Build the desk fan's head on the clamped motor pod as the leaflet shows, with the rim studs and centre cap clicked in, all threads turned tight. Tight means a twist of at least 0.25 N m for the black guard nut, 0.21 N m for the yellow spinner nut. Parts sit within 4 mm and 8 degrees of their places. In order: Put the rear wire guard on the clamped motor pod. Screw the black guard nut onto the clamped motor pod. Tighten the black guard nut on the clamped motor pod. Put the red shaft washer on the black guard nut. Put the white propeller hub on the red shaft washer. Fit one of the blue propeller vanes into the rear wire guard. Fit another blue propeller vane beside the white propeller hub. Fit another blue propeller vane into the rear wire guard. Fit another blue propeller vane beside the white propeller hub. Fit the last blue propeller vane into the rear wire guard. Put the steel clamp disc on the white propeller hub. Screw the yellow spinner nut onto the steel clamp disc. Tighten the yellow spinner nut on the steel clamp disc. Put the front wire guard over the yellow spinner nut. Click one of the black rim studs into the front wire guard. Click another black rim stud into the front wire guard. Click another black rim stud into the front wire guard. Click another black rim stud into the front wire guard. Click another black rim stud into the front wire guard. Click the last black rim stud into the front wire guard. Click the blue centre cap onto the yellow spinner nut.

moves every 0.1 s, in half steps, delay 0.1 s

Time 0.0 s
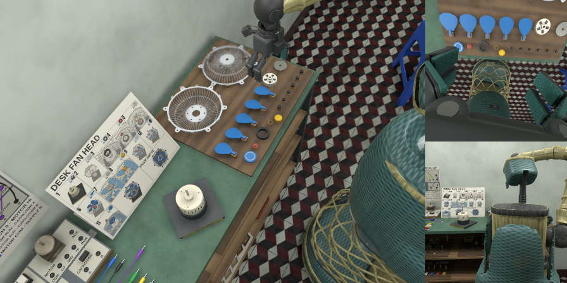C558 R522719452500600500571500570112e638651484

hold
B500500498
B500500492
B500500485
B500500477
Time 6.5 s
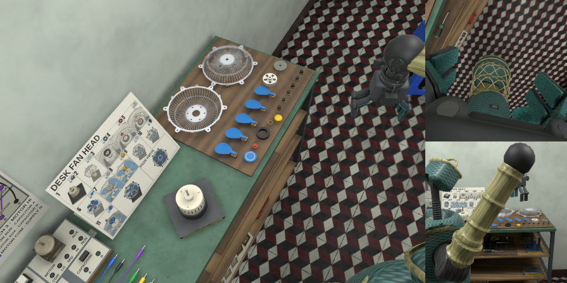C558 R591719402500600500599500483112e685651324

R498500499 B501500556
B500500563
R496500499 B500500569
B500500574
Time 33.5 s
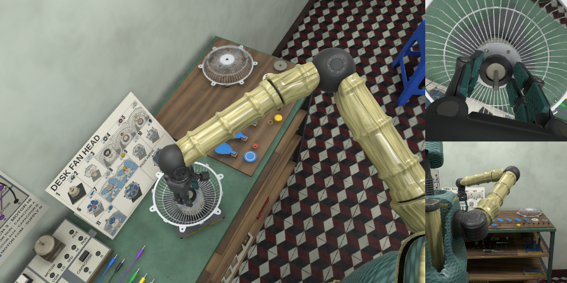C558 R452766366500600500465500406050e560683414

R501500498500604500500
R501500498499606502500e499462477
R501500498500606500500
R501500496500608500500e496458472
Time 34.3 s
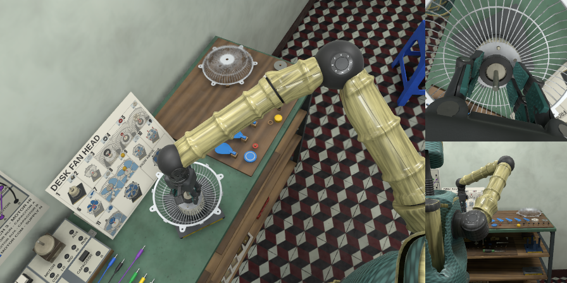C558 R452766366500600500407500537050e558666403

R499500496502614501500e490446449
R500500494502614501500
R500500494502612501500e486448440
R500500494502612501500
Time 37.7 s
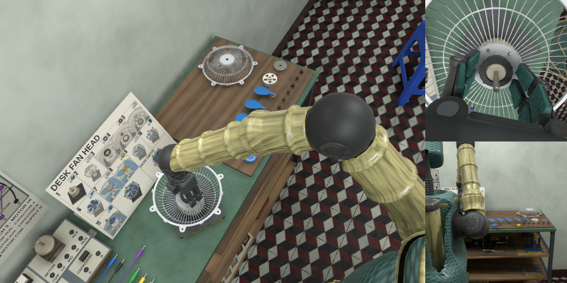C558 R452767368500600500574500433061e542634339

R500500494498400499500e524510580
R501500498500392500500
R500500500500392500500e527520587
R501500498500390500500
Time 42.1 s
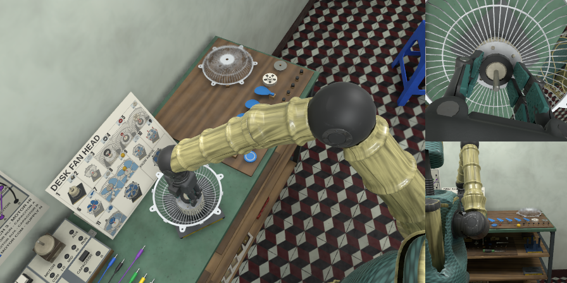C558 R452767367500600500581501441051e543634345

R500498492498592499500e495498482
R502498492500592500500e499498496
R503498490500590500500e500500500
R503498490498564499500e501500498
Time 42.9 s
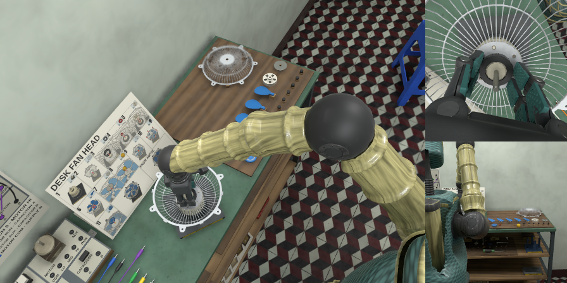C558 R452767367499600501503501400051e541634339

hold
hold
hold
R500500500500500500500
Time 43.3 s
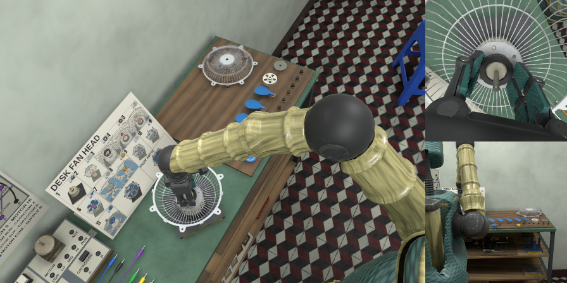C558 R452767367499600501502501400050e541634338

hold
hold
hold
R500500500500500500510
hold
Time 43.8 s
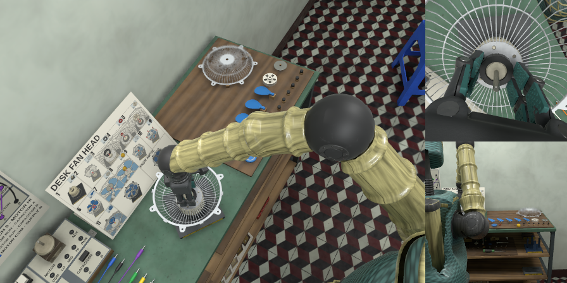C558 R452767367499600501502501400050e541634338

hold
hold
R501498498500496500500
R502498494498462499500
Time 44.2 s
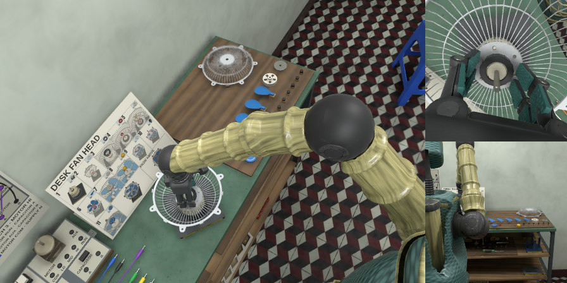C558 R452767368499600501503501400061e541634339

R502498492498418499500e523504565
R501500496500396500500e528510583
R500500500500392500500
R500500500500394500500e525522585
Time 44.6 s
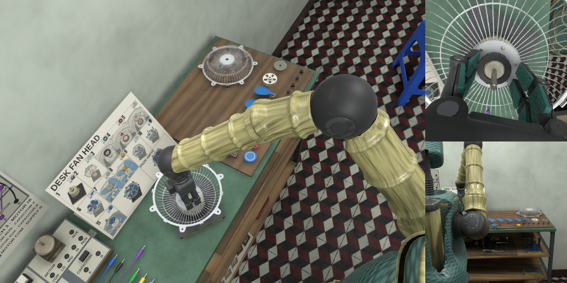C558 R452767366500600500560500420061e545635350

R500500500500392500500
R499500502500392500500e521530583
R500500500500394500500
R500500500500394500500e519538577
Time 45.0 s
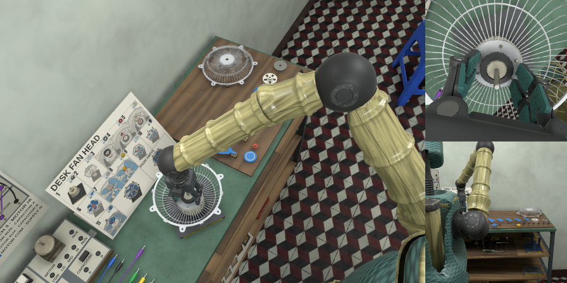C558 R452767366500600500599500490061e550640368

R500500500500394500500
R501500502500394500500e517546572
R500500500501392498500
R500502500501392498500e513550562
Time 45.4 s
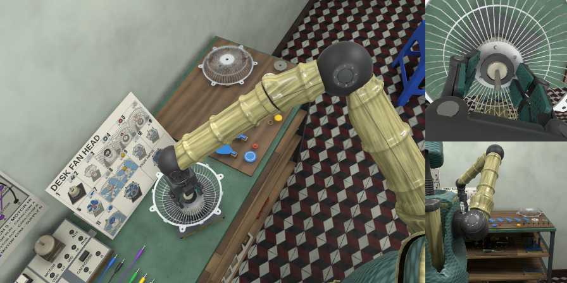C558 R452767366500600500575500566061e555649384

R500502500500394500500
R500500500498392499500e513550556
R500500500498392499500
R500502500500392500500e507550546
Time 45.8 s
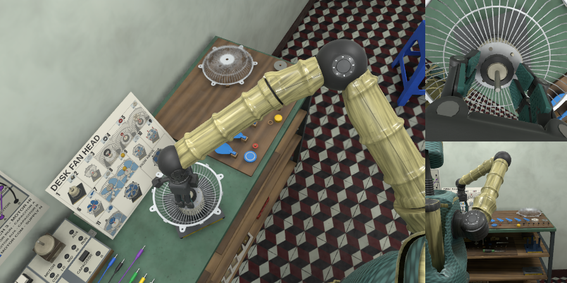C558 R452767366500600500513500599061e557659397

R500500500500392500500
R500500500500392500500e506548537
R500500500500392500500
R500502500500394500500e504546530
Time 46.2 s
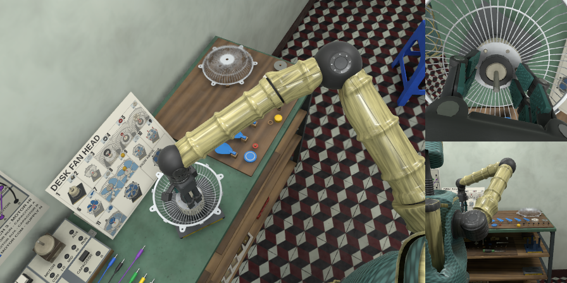C558 R452767366500600500428500570061e559670406

R500500500500392500500
R501502498501394498500e501542525
R501500498500398500488
R500500500500428500500e502528515
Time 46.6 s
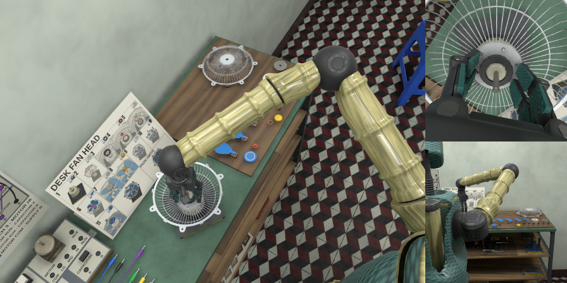C558 R452767366500600500400500496061e559679412

hold
R501500498500494500500
R501500498500500500500
R501500498500532500500
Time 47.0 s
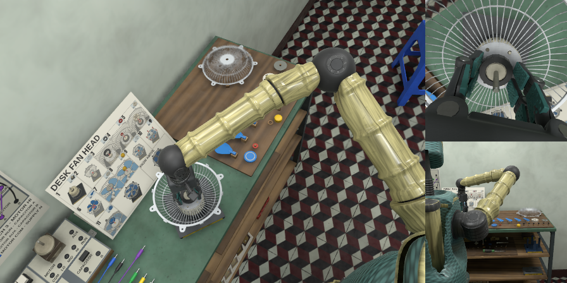C558 R452767366499600500404499473051e560683414

R501500498500574500500e498472485
R501500498500598500500
R501500498500608500500e497462476
R501500498500610500500
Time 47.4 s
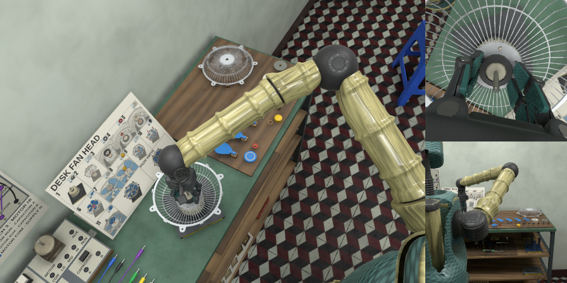C558 R452767366500600500404500529051e560677411

R501500498500610500500e494456469
R501500498500608500500e493458469
R501500498500608500500
R501500496500608500500e491454460
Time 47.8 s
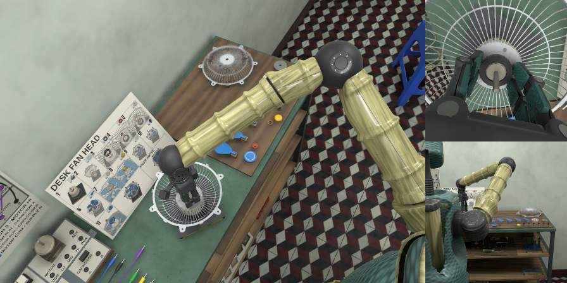C558 R452767366500600500457500590051e559669405

R499500496501610498500
R499500496501608498500e489454453
R499500496500606500500
R499500496500610500500e487452444
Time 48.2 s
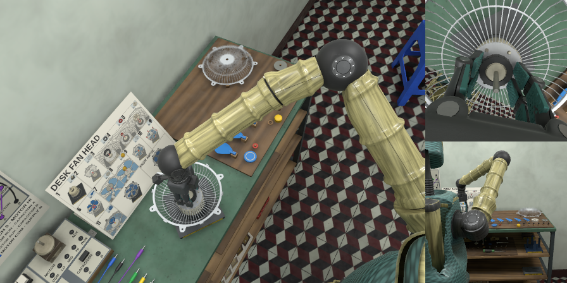C558 R452767367500600500537500593051e557658396

R500500494500610500500
R500498494500608500500e486454435
R500498494500606500500
R500498494500608500500e480460427
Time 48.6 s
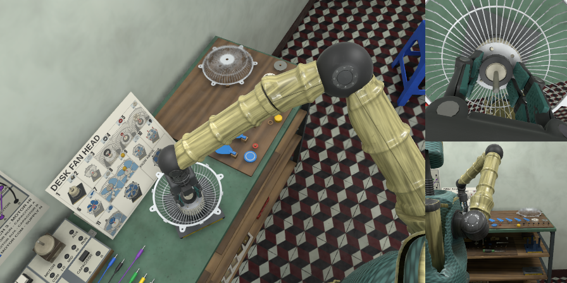C558 R452767367500600500593500536051e554648383

R500498492501608498500
R500498492500608500500e477466422
R500500492500608500500e477470422
R500500492500608500500e474474417
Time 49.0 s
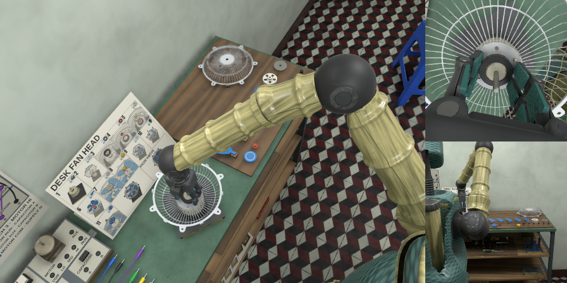C558 R452767367500600500590500456051e550640367

R500500492501608498500e473478413
R501500490501608498500e472482411
R501500490500608500500e472486411
R501500490500580500500
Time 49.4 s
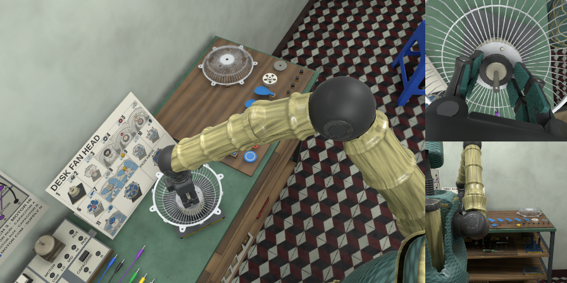C558 R452767367500600500529500404051e545635349

R501500490500536500500
hold
hold
R501498498500500500500
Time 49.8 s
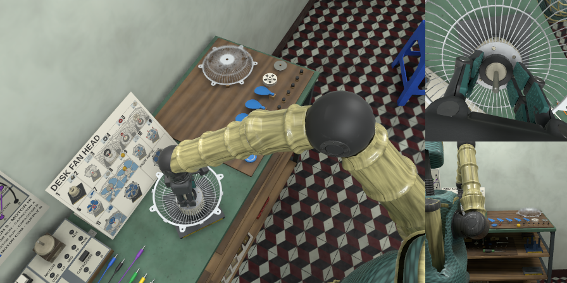C558 R452768367499600501502501400051e542634340

hold
hold
hold
R500500500500500500500
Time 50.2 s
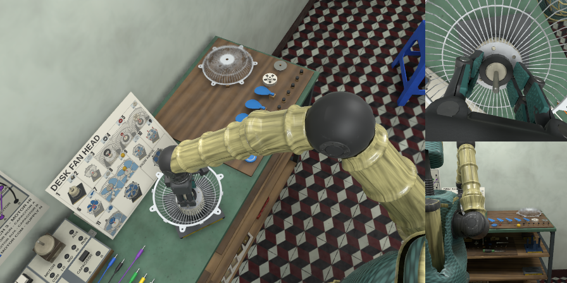C558 R452768367499600501501501400051e542634340

hold
hold
hold
R500500500500500500510
hold
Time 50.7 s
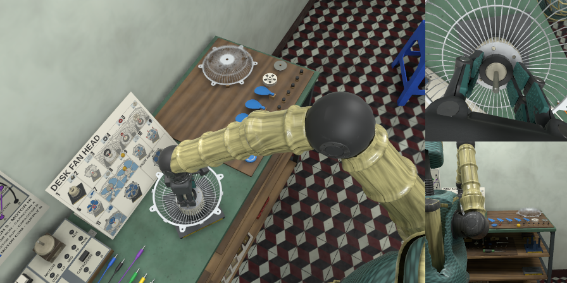C558 R452768367499600501501501400051e542634340

hold
hold
R501498498500498500500
R501498496499464498500
